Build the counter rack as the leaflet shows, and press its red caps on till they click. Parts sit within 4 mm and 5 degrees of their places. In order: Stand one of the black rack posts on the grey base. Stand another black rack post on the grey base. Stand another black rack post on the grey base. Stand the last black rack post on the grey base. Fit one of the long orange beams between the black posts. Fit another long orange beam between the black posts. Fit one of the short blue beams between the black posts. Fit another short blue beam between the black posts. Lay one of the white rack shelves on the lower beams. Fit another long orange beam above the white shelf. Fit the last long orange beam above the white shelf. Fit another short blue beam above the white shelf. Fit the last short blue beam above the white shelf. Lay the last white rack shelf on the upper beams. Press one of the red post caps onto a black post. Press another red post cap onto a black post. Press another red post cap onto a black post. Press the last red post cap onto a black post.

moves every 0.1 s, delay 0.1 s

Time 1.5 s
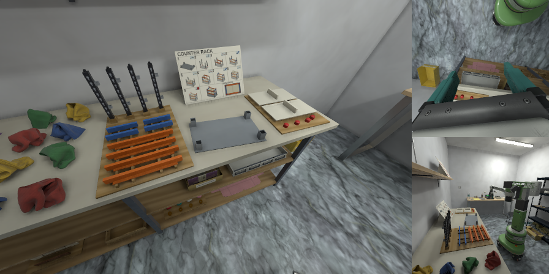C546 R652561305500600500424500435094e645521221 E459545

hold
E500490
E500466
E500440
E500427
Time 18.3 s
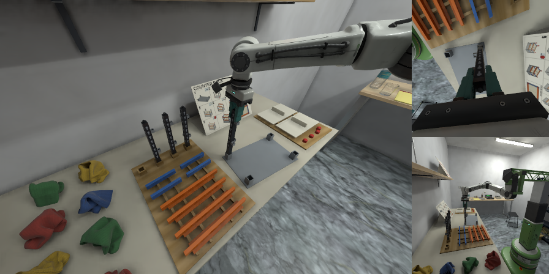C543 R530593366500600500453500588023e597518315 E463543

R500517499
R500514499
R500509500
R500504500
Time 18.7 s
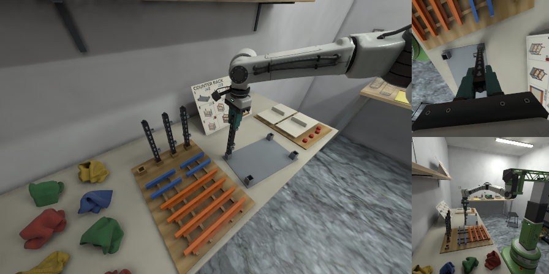C543 R530598366500600500453500588023e597522316 E463543

hold
hold
R500500499500500500511
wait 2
R501500500
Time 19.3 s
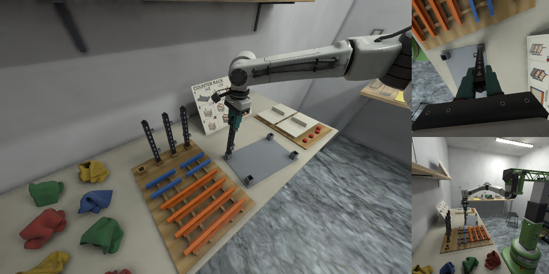C543 R529599366500600500453500588023e597522316 E463543

hold
hold
R500493500
R500480500
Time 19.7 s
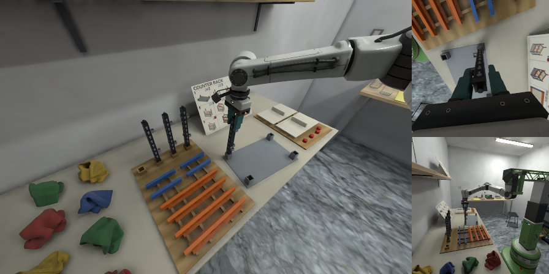C543 R530599366500600500453500588034e598521316 E463543

R500468500
R499463500e499478495
R496467498500498500508
R490477495500494500500
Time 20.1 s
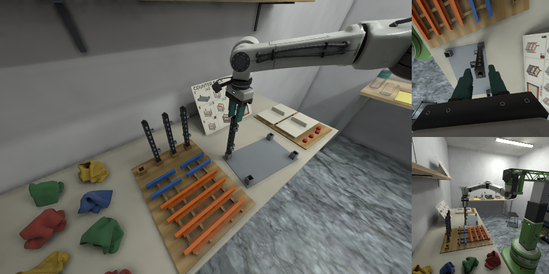C543 R529586366500600500452500588034e597514314 E463543

R480487491500488500500
R469493485500483499500
R460498480500479500500e478499510
R455501476500477500500e474500511
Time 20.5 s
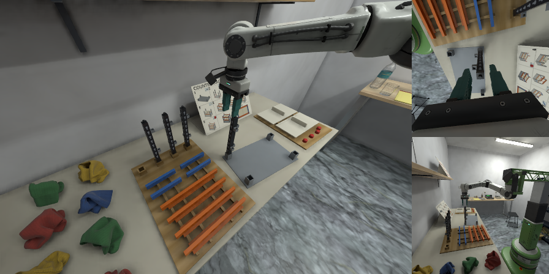C543 R519581361500600500436500577042e591512317 E463543

R454503474500476500500e472502511
R453504473500475500500e470505511
R454504474500475500500e468506511
R454504473500475500500e466506510
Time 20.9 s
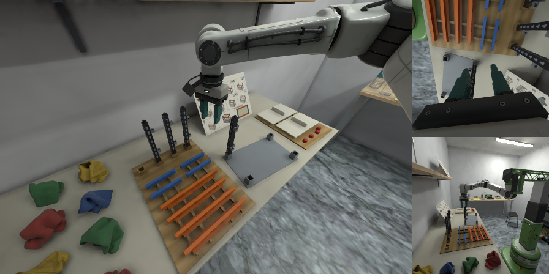C543 R500582350500600500413500549042e578514322 E463543

R453504474499475500500e463506509
R452504476499475500500e460509508
R451503481500474501500e457508506
R450502485500473501500e454509504
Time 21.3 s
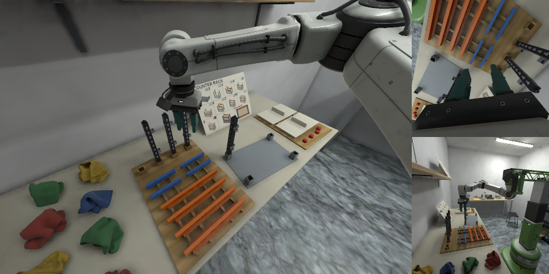C543 R479584340501600500401501514042e561517325 E463543

R451500493500473500500e453507501
R452498502500472500500
R456495515500473500500
R460493528500475501500
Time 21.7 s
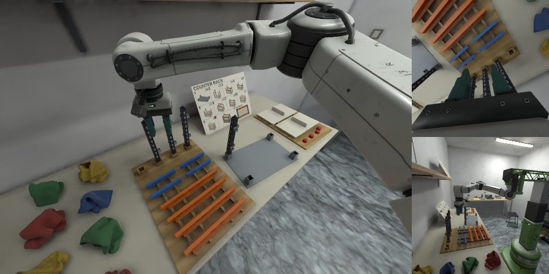C543 R456584340501600500405501469042e541521325 E463543

R466492535500478501500
R471493536501481500500e458504488
R478497529501485500500
R485501521501489501500
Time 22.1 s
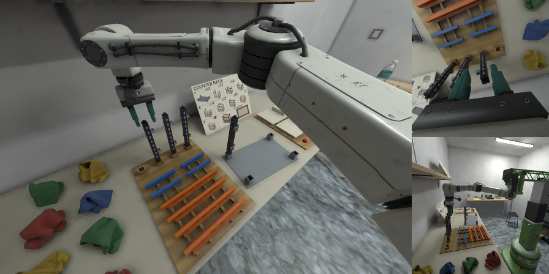C543 R444581354501600499417500444042e523524321 E463543

R493503513501494501500
hold
hold
hold
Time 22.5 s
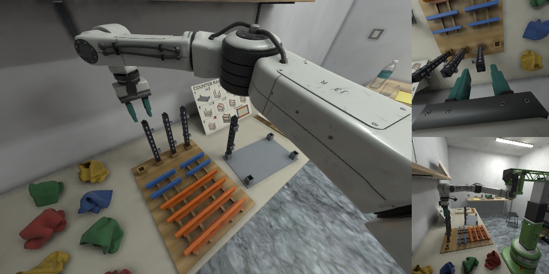C543 R442582357500600500421500439042e519525320 E463543

R500499500500500500500
hold
R499505500
R499515500
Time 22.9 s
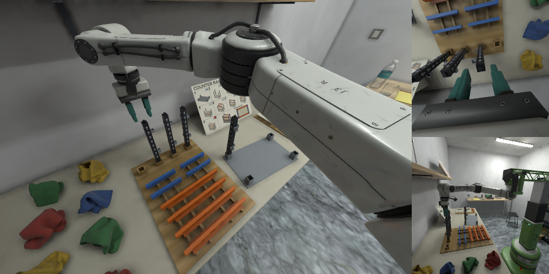C543 R442582357500600500421500439042e519526320 E463543

R500525500
R500531499
R500529500e500514501
R500522499e499509501
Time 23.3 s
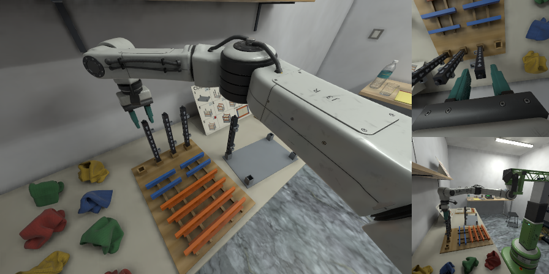C543 R441593357500600500421500439042e519532320 E463543

R500512499e501504500
hold
hold
hold
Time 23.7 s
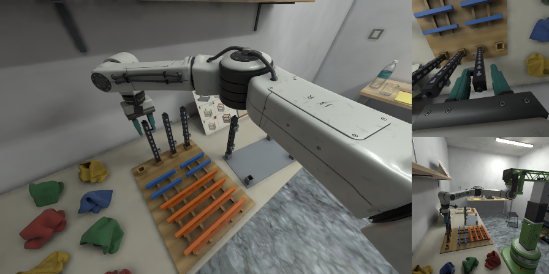C543 R441598357500600500421500439042e519533320 E463543

R500499500500499500460
R500500500500499500460
R500500500500500500460
hold
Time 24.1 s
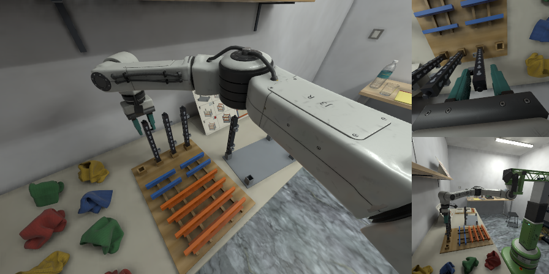C543 R441598357500600500421500438042e519533320 E463543

hold
R501499500500500500467
hold
hold
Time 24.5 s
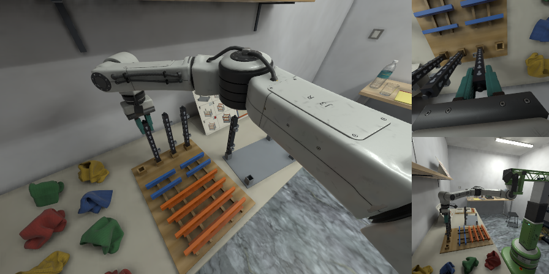C543 R441598357500600500421500439024e519533320 E463543

R500492499
R500480499
R500471500
R501468500
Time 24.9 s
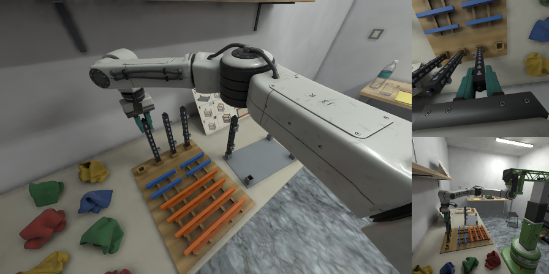C543 R442593357500600500421500439023e519530320 E463543

R509473498
R524482494e529485510
R538489491e545486514
R548493488e557487513
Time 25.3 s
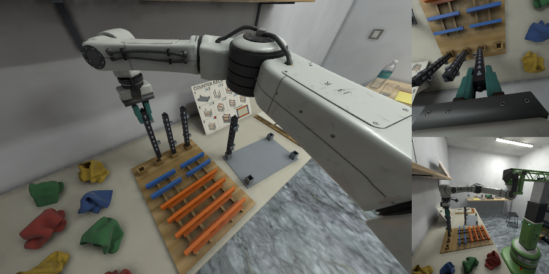C543 R448583355500600500421500439023e531524323 E463543

R553494486
R555495486
R555496486
R555496486e556492498
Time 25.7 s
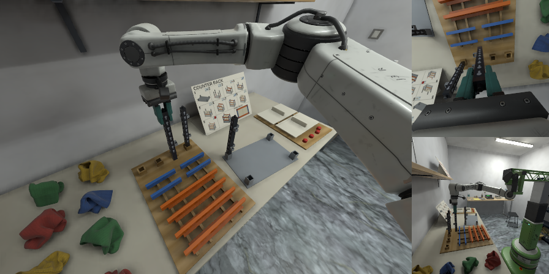C543 R470581350500600500421500439023e556521326 E463543

R555496486e555491494
R555496486e554493491
R555497486e552495488
R555497487499501500500e552495484
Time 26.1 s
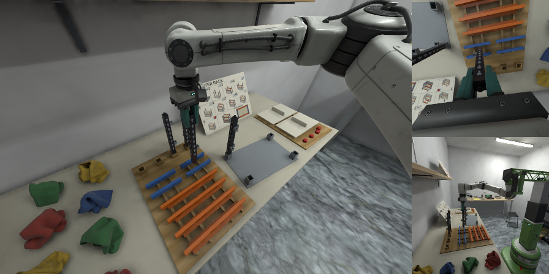C543 R493580344500600500421500439023e580518322 E463543

R555497487e551497481
R555497487500501500500e551496477
R555498486500502499500
R554499487500503499500
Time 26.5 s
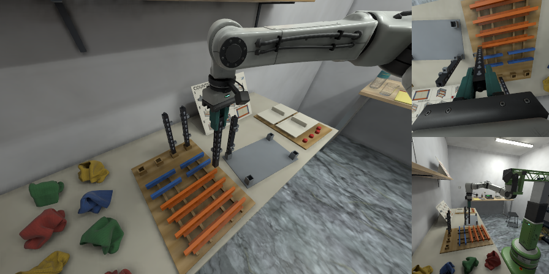C543 R516579338500600500420500440023e602516313 E463543

R554500487499504500500
R555502488499505500500
R550506490500507500500e539502465
R540511492500509500500
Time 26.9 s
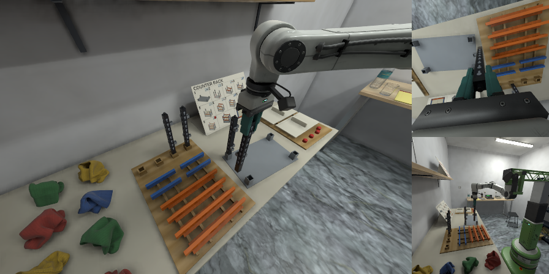C543 R539580333500600500416500445023e621518298 E463543

R527515495500508500500
R512518498
R503515499
R500507500
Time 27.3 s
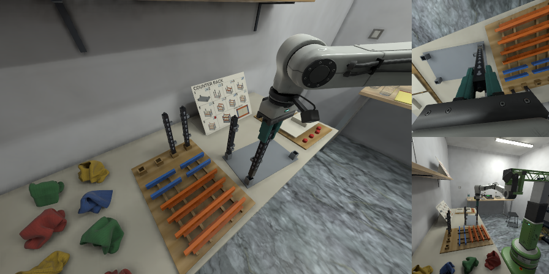C543 R549586331500600500412500453023e626522293 E463543

hold
hold
R499500500
R498502501
R498504501
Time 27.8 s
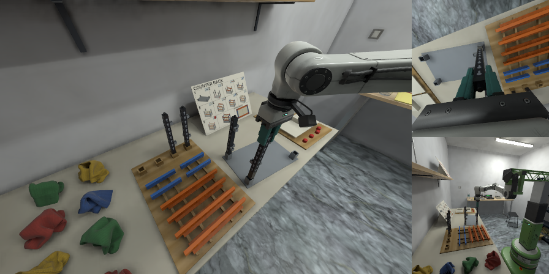C543 R548588331500600500412500453023e626522294 E463543

R500506500
R500511499
R500515499
R500517500
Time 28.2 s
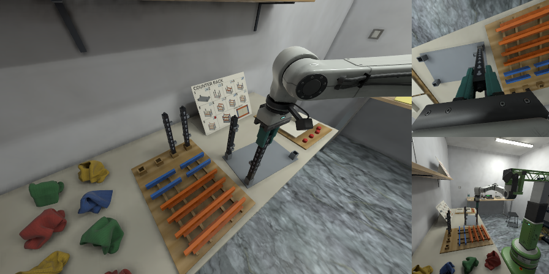C543 R548592331500600500412500453023e626525294 E463543

R500517500e499506502
R500514500e500505501
R500508500
R500503500
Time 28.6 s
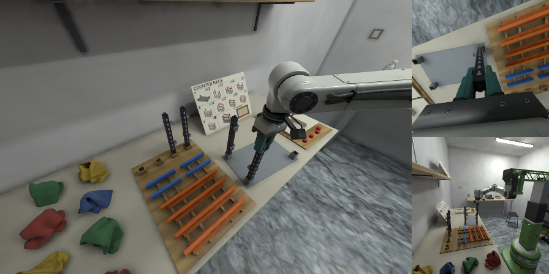C543 R548598331500600500412500453023e626528295 E463543

hold
hold
R500500500500500500510
hold
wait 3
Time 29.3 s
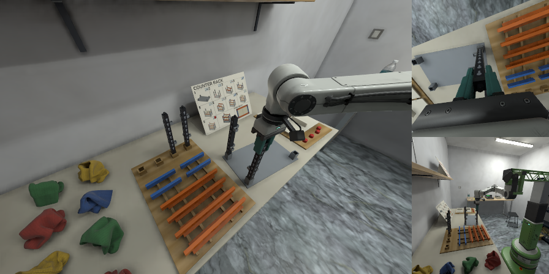C543 R548599331500600500412500453028e626528295 E463543

hold
hold
hold
R500493499
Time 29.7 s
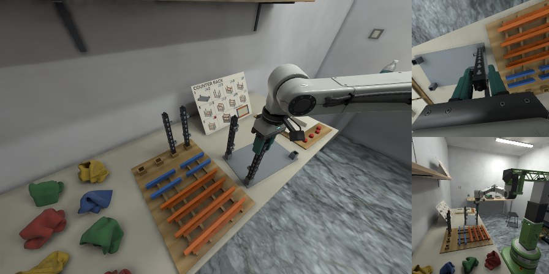C543 R548599331500600500412500453033e626528295 E463543

R500480499
R500468500
R500462500
R492463502500502500508
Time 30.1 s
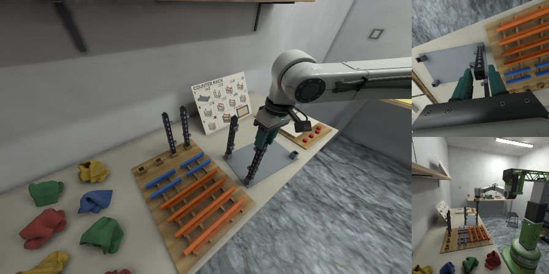C543 R548587331500600500412500453033e626522294 E463543

R480470503500504499500
R465478505500507500500e472480523
R455483507500509500500e464482529
R450488508500512500500e458486531
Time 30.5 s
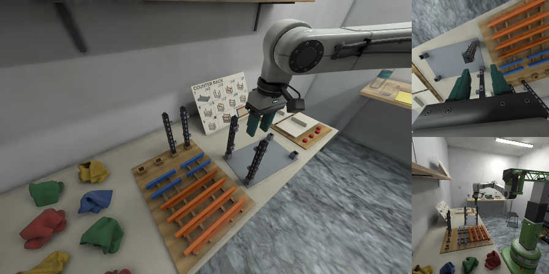C543 R535577333500600500408500461041e615514302 E463543

R447492510500514500500e454491531
R447496512500517500500e453493528
R448499514500520500500e450495526
R449503516500523501500e451499523
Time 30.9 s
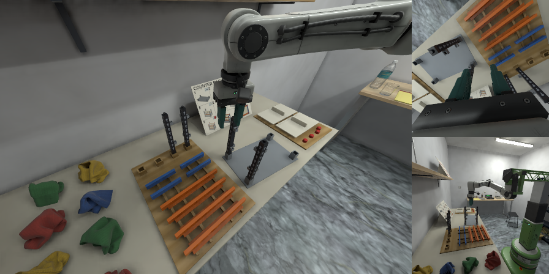C543 R513575338501600500401501485041e595510315 E463543

R449506518500525501500e451501520
R450509519501526501500e450503517
R451509521501527500500e450505514
R452508523501527500500e448508512
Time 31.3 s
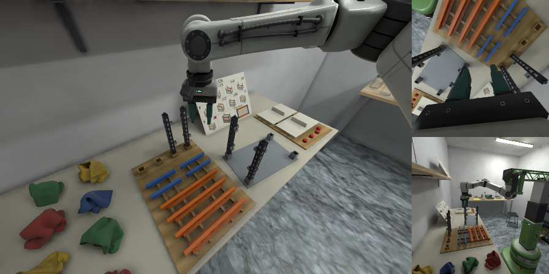C543 R491578347501600499403501523041e573511322 E463543

R453508525500527501500e449509509
R454506527500526501500e449508505
R456502531501526500500
R459500532501523500500
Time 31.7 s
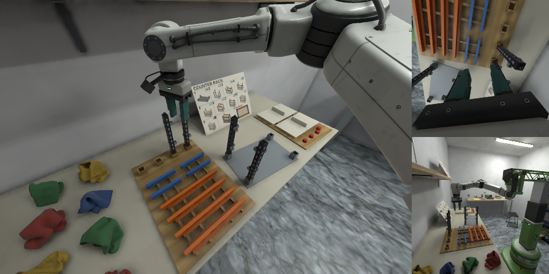C543 R472581358501600499419501558041e550515325 E463543

R465500531501520500500
R474502526501516500500
R483504518501511500500
R492505511501506501500
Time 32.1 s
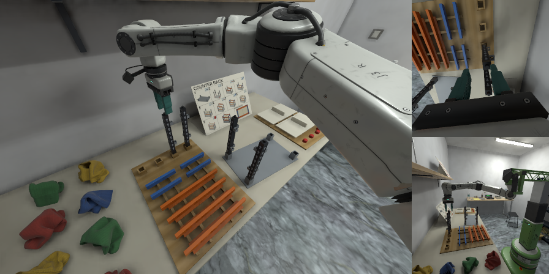C543 R460581369501600499435501576041e532520323 E463543

R497502505
hold
R500500500
hold
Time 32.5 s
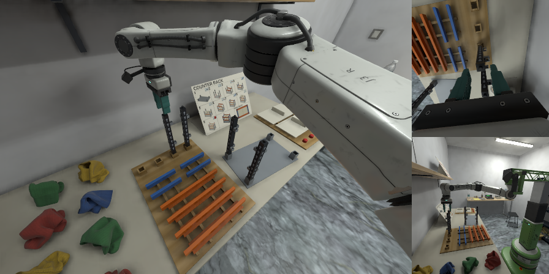C543 R459582370500600500437500577041e531521323 E463543

R500504500500501500500
R500511500500502500500e499501500
R500521500500503500500
R500531500
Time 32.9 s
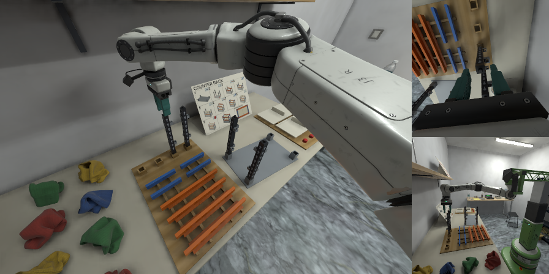C543 R459587370500600500439500579041e531522323 E463543

R500533500
R500525500
R500514500500500500460
R500506499500500500460
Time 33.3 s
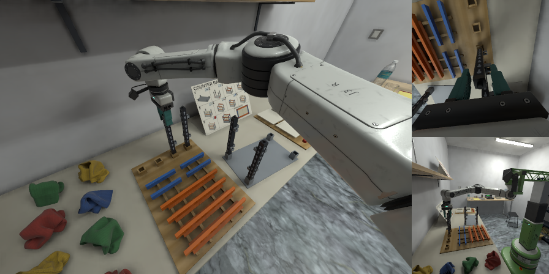C543 R458598370500600500439500579041e531529324 E463543

R500500500500500500460
R501499500
R500499500500500500464
hold
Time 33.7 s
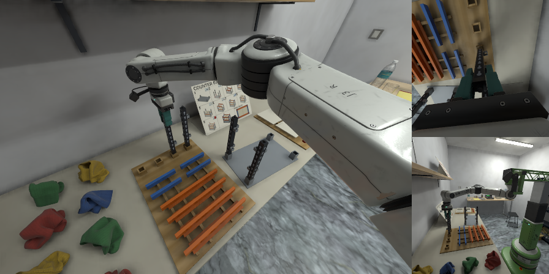C543 R459598370500600500439500579023e531529324 E463543

hold
hold
hold
hold
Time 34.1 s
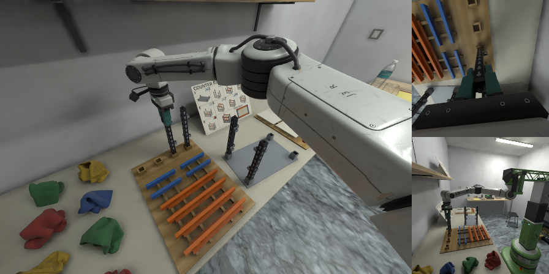C543 R458598370500600500439500579023e531529324 E463543

hold
hold
hold
hold
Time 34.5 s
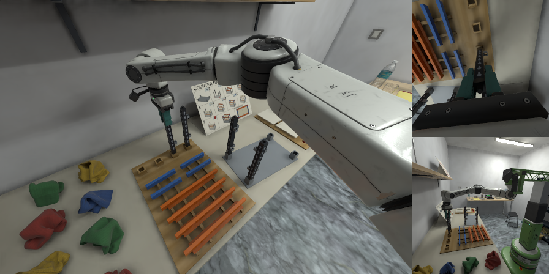C543 R458598370500600500439500579022e531529324 E463543

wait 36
R500492499
R501480499
R501471500e500482498
R501469500500499500500
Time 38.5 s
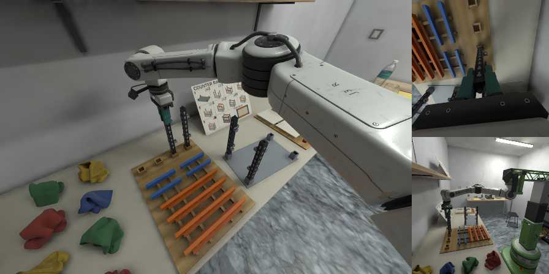C543 R459593370500600500439500579022e531525324 E463543

R505473499500496500500
R513482497500492500500
R523488495500486500500
R533490492500479500500
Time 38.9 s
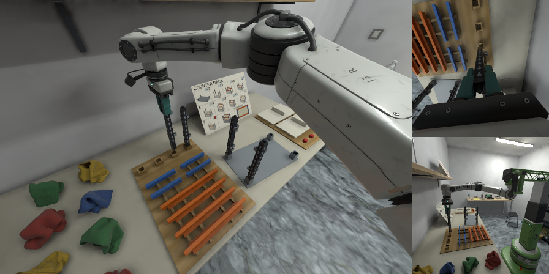C543 R462584369500600500432500574022e538520324 E463543

R540489491500474500500e546487504
R544490491500472500500e548489502
R545491491500471499500e547490499
R546491494500471499500e546493497
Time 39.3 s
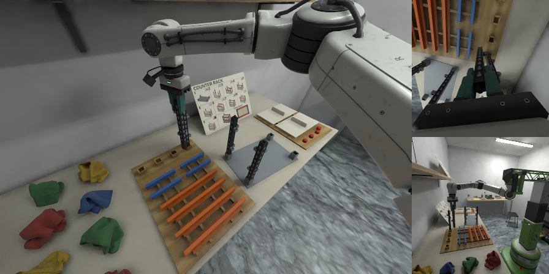C543 R479580365500600500410500543022e558515325 E463543

R546491498499471500500e544495495
R546492503499471500500
R546491508500471500500
R545490512500470500500
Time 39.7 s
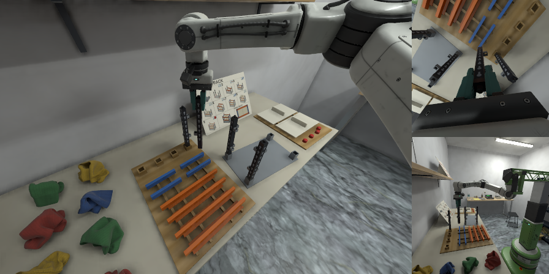C543 R499576365500600500400500502022e576514323 E463543

R546491518500470499500e528501493
R546491524500471499500e523501493
R546491528500471500500e520503494
R547492529500471500500e517507496
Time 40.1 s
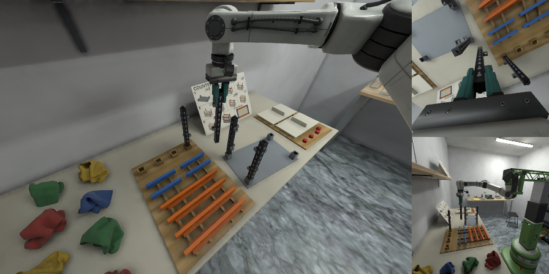C543 R518572374500600500408500460022e587516320 E463543

R548494528500470500500e516505495
R548497525500470499500
R548500523501471499500
R549502521501471500500
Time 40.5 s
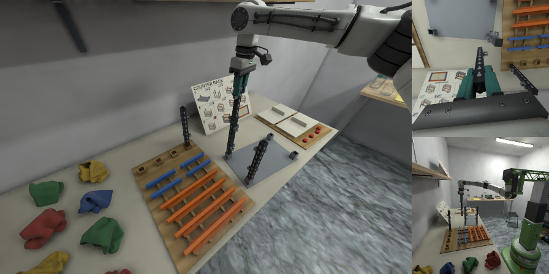C543 R538571385500600500434500425022e593519318 E463543

R550504519500470500500e514508495
R551506517500470500500e513506495
R550508515500470500500e512507495
R551510514500470499500
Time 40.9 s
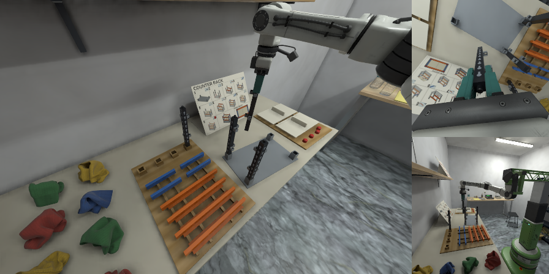C543 R563574393499600500477500403022e599523315 E463543

R550511513500470499500
R550512512500471500500
R548512511501472500500e506507498
R544513510501472500500
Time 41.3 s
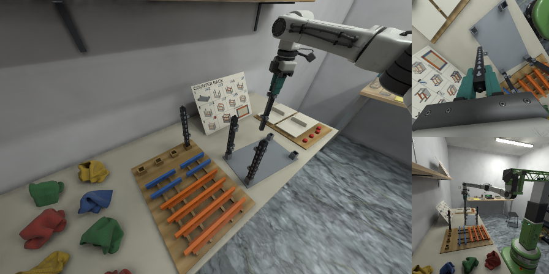C543 R581578398499600500514500401022e602527315 E463543

R537511508500476499500
R526510506500481500500
R514511503500487500500
R506513501
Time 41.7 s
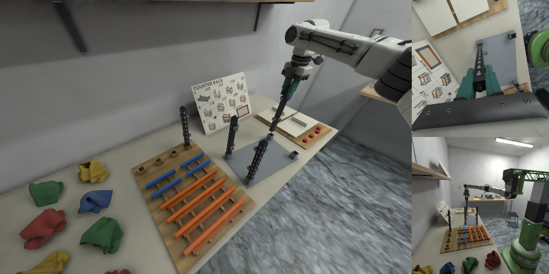C543 R595583401499600500544500410023e601531315 E463543

R501512501
R499506500
hold
hold
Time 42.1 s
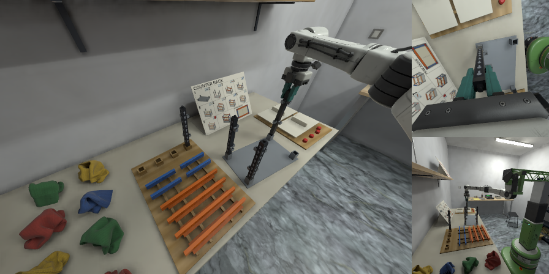C543 R596587401500600500547500412023e601533315 E463543

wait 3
R500498499
hold
hold
R500499500500499500500
